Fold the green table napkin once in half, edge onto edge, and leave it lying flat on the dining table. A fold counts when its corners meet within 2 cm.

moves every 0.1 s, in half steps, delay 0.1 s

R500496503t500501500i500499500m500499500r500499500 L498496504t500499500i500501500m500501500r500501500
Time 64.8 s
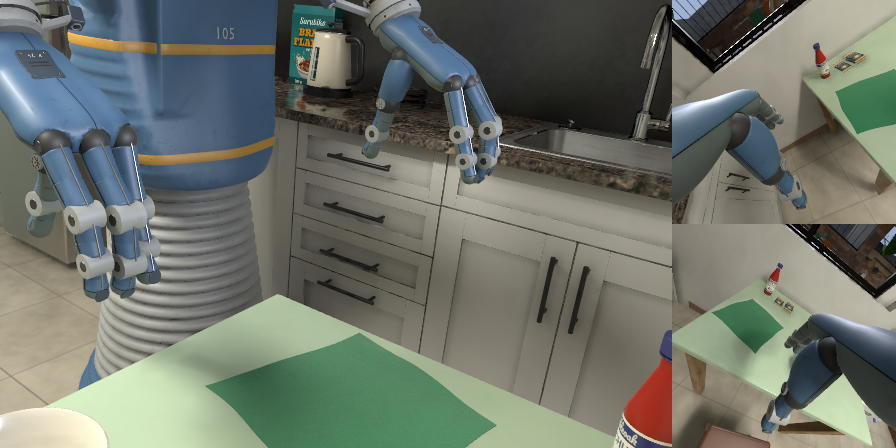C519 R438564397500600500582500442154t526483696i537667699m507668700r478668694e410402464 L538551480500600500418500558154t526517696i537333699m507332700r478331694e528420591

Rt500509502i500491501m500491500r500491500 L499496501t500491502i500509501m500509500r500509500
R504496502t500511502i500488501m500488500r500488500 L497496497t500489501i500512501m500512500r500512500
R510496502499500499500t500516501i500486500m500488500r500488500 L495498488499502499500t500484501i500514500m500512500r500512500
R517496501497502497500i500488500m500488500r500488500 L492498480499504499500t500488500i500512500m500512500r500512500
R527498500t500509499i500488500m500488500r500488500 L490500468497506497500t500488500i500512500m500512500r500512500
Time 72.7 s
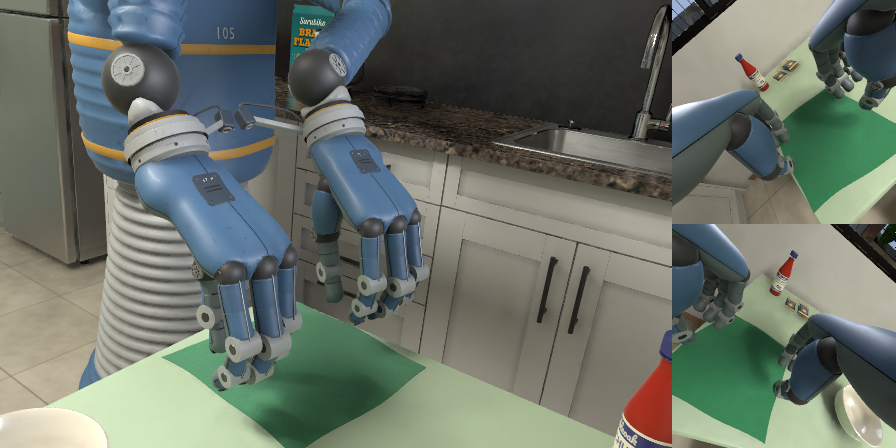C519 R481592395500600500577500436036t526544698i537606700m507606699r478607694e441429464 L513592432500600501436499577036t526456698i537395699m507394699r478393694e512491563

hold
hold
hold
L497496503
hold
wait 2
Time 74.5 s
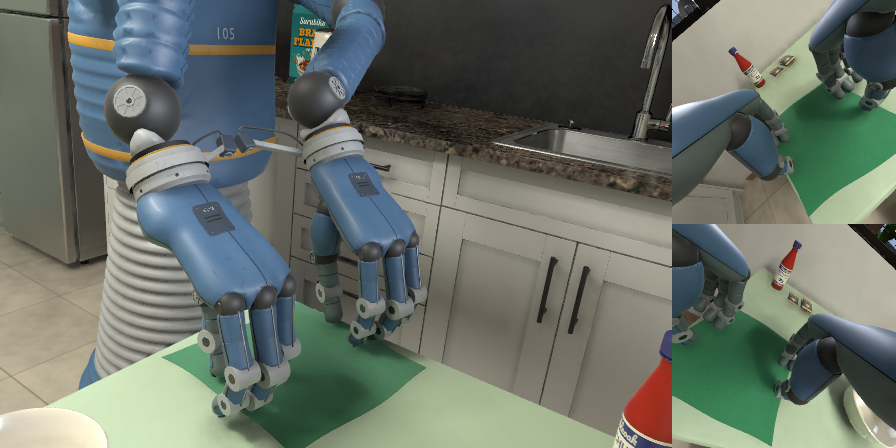C519 R481600395500600501576500435036t526544698i537606700m507606699r478607694e445437463 L514600431500600501436499577036t526456698i537395699m507394699r478393694e509499563

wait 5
R500498506 Lt500499500
hold
hold
hold
Rt500503500i500496500m500496500r500496500 Lt500496500i500503500m500504500r500504500
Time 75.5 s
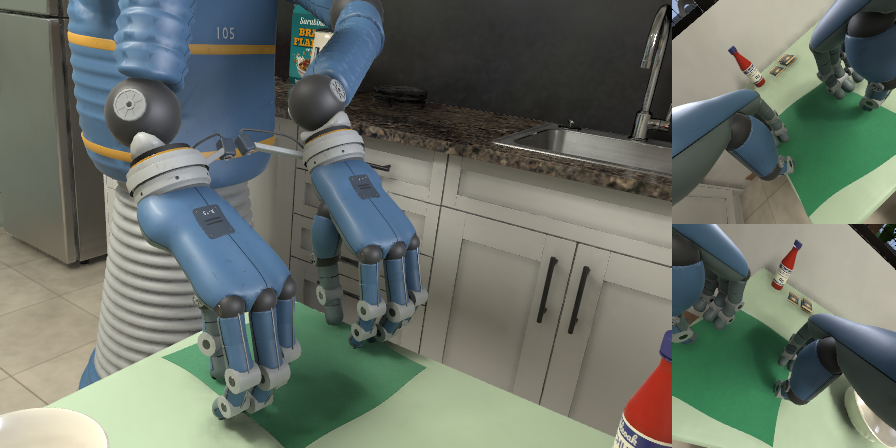C519 R481601395500600500576500435036t526544698i537606700m507606699r478607694e446438463 L514601431500600501436499577036t526456698i537395699m507394699r478393694e509499563

Rt500504500i500495500m500495500r500495500 Lt500495500i500504500m500505500r500505500
Ri500495500r500495500 Li500504500m500505500r500505500
Rt500503500i500495500m500495500r500495500 Lt500496500i500504500m500505500r500505500
Rt500503500i500495500m500495500r500495500 Lt500496500i500504500m500505500r500505500
Rt500503500i500494500m500495500r500495500 Lt500496500i500504500m500505500r500505500
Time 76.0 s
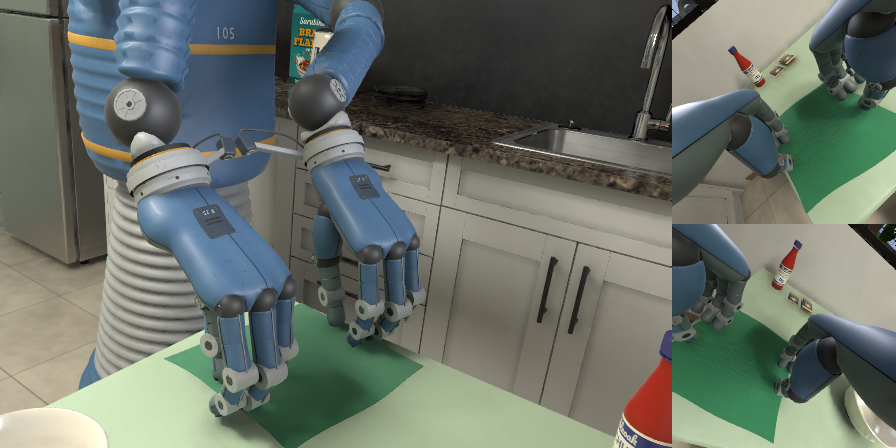C519 R481600395500600500576500435023t527549698i537598700m507597699r478598694e446438463 L514601431500600501436499577022t526450698i537401700m507403700r478402694e509499563

Rt500504500i500494500m500495500r500495500 Lt500495500i500504500m500505500r500505500
Rt500504500i500494500m500495500r500495500 Lt500495500i500504500m500505500r500505500
Rt500504500i500494500m500495500r500495500 Lt500495500i500505500m500505500r500505500
Rt500504500i500494500m500495500r500495500 L498500504t500495500i500505500m500505500r500505500
Rt500504500i500494499m500495500r500495500 Lt500495500i500505500m500505500r500505500
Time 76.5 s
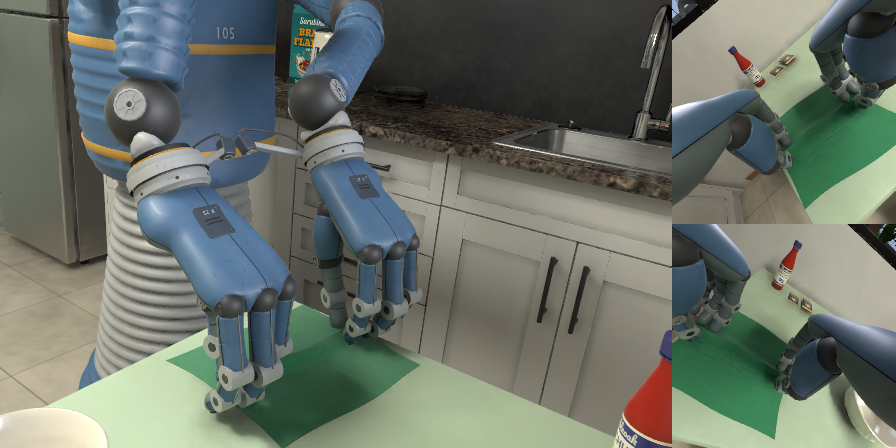C519 R481600395500600500576500435008t527555698i537589700m507590700r478590694e446438463 L514600431500600501436499577009t526444698i537408700m507411700r478410694e509499563

R498500504t500504500i500493499m500495500r500495500 Lt500495500i500505500m500505500r500505500
Rt500504500i500494500m500495500r500495500 Lt500494500i500505500m500505500r500505500
Rt499504500m500495500r500495500 Lt500494500i500506500m500505500r500505500
Rt499505500i500495500m500495500r500494500 Lt500494500i500506500m500505500r500505500
Rt500507500m500496500 Lt500493500i500506500r500504500
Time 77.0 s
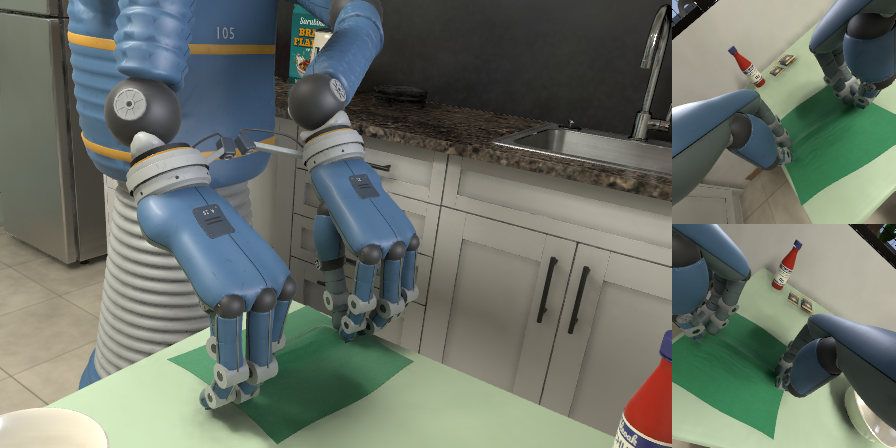C519 R481600395500600500576500435000t527557699i537583701m507583700r478583694e445438463 L514600431500600500436500577000t526439699i537414700m507417700r478417694e508499563

Rt500509498i500494498m500498499 Lt500496499i500503500m500501500
Rt502521493i499487495m500495497 Lt501483495i500510497m500505498
Rt503532488i499480492m501492496 Lt503471490i499517494m501509496
Rt503534486i498478491m501491496 Lt504462485i499522491m501511495
Rt503534487 Lm501510495
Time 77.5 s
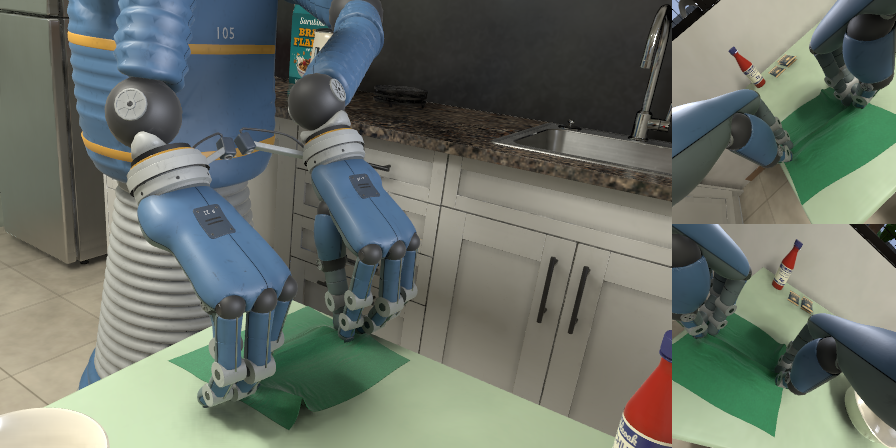C519 R481601395500600501576501435000t527561698i537583701m508578698r478580694e445438463 L514600431500600500436500577000t527437699i538416701m507420700r478419694e509499563

Li498522491
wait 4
L498502507
R499498501
hold
L498500507
hold
R499496501
hold
hold
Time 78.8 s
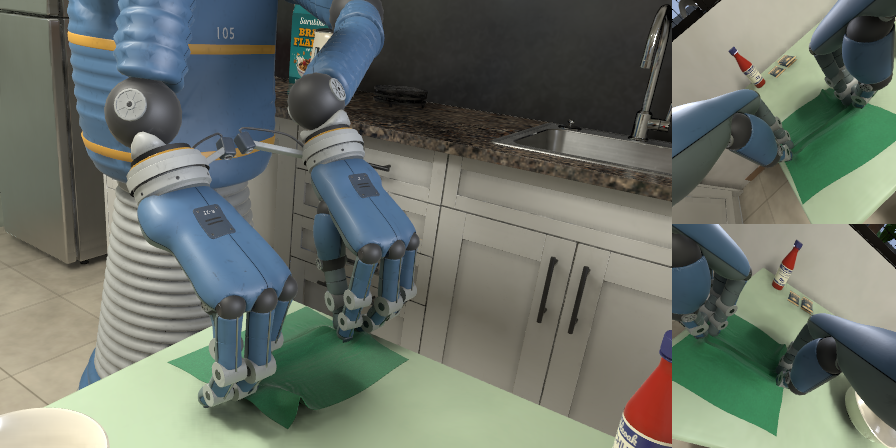C519 R481601395500600501576500435000t526561698i535583701m508578698r478580694e445438463 L514600431500600500436500577000t527436699i538416701m507420700r478419694e509499563

hold
hold
L500498508
R498488504 L500492508
R498480504 L501484507
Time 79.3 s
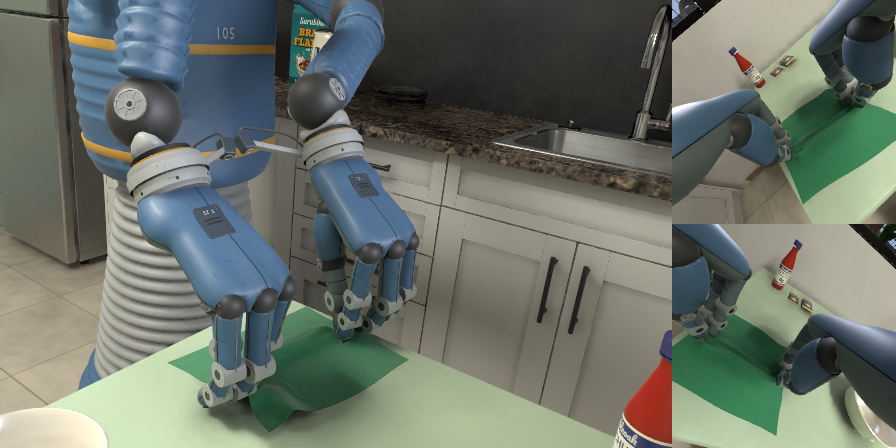C519 R481600395500600501576500435000t525561698i535583701m508578698r478580694e445438463 L513600431500600500436500577000t527436699i538416701m507421699r478419694e509499563

R498470504 L500474506
R500462503i501478491 L500464506
R500458503 L500458506
R500458503 L500458506
R498468504 L500466506
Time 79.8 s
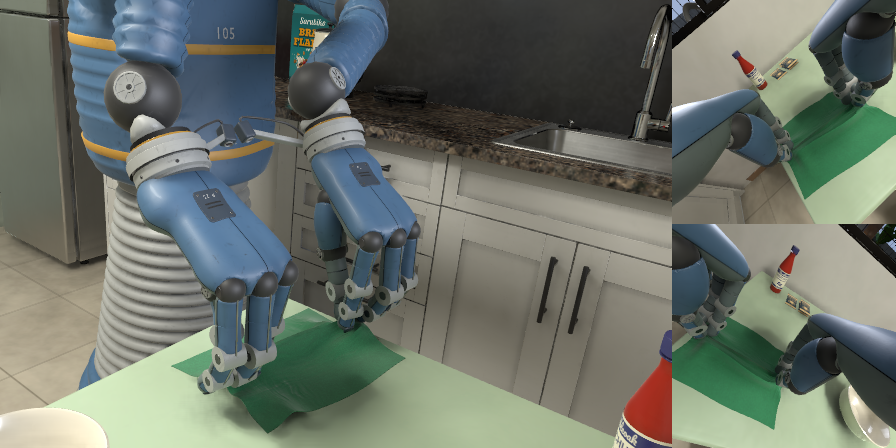C519 R481595395500600500576500435000t527562698i538583701m508578699r478580694e444432464 L514595431500600500436500577000t527436699i538416701m507421699r478419694e511495563

hold
hold
hold
hold
R501486501 L501486504
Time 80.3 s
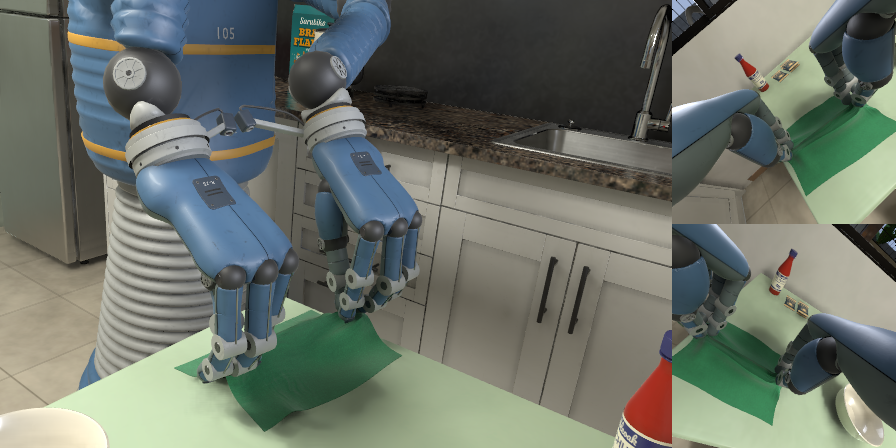C519 R481593395500600500576500435000t527562698i538583701m508579699r478580694e442430464 L514593431500600500436500577000t527436699i538416701m507421699r478419694e512494563

R501474501 L501474504
R506450497500498500500 L503452503500498500500
R509430495500496500500 L504430502500496500500
R516416491499494501500 L507416499500494500500e488474487
R520410487500492500500 L512410495500494500500
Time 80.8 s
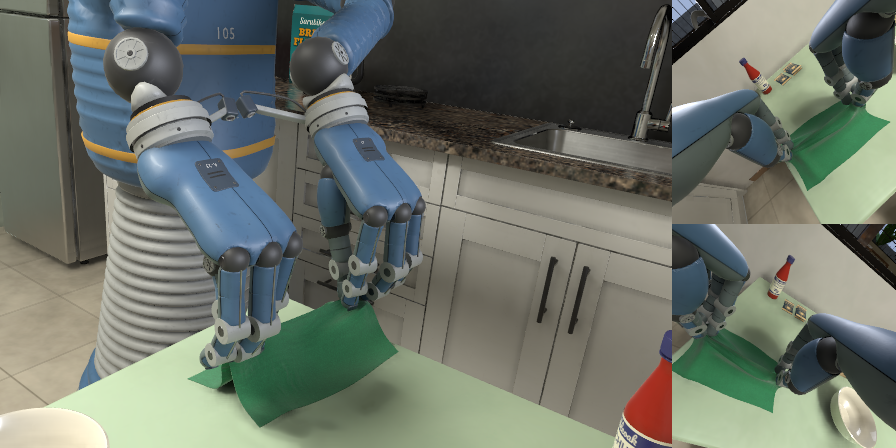C519 R483585394500600500577500436000t527562698i538583701m508578699r478580694e438424464 L514585431500600500435500576000t527436699i538416701m507421699r478419694e514489564

R529414482500492500500 L522412488500494500500
R535422476500492500500e401476447 L528422483500494500500
R536444478e412498445 L525440480e456516478
R529466482500496500500e432514449 L522466485e455550484
R519482488e457524458 L514486495500498500500e462560488
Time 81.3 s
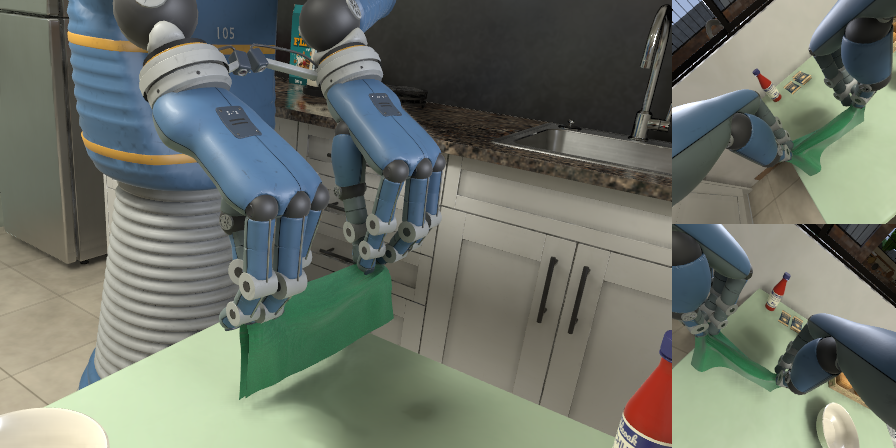C519 R489572389499600500579501439000t526562698i538583701m508579699r478580694e423416459 L518571427500600500432500574000t527435699i538416701m507421699r478419694e511486562

R510492496
hold
hold
hold
hold
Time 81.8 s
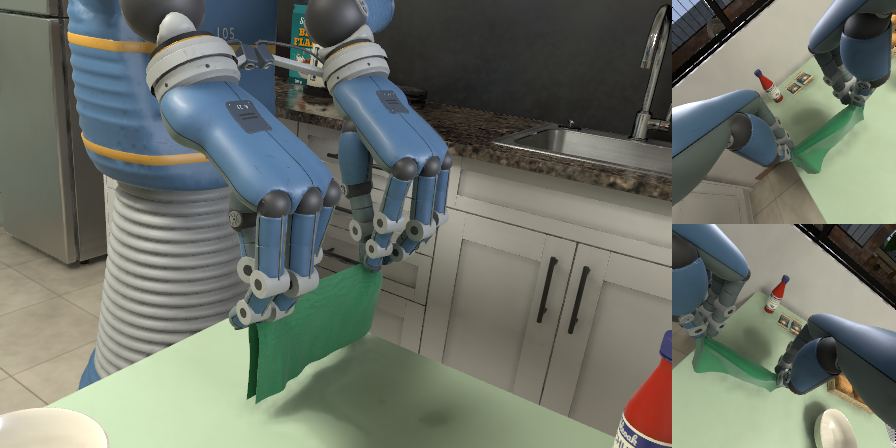C519 R490571388499600501580501440000t527562698i538583701m508579699r478580694e421417457 L520571427500600500432500573000t527435699i538416701m507421699r478419694e511491562

hold
hold
hold
hold
hold
